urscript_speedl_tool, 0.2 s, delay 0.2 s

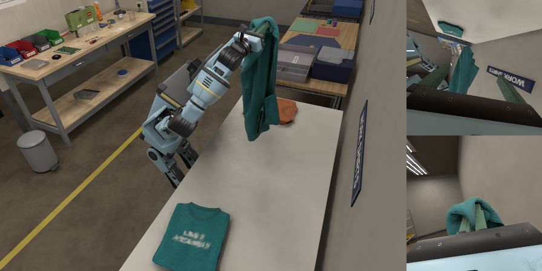R 224 372 1106, 68 -34 65, 69 -1 -72, 6. L 321 885 1492, -11 27 -96, 99 0 -11, 110. Base. Camera 2013, -2 64 77, 100 3 0

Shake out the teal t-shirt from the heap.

speedl(in_tool([0.000, 0.000, 0.000, 0.00, 0.00, 0.00]), a=5) # right
rq_move(240) # right
speedl(in_tool([0.000, 0.000, 0.000, 0.00, 0.00, 0.00]), a=5) # left
rq_move(0) # left
set_base([0.000, 0.000, 0.00])
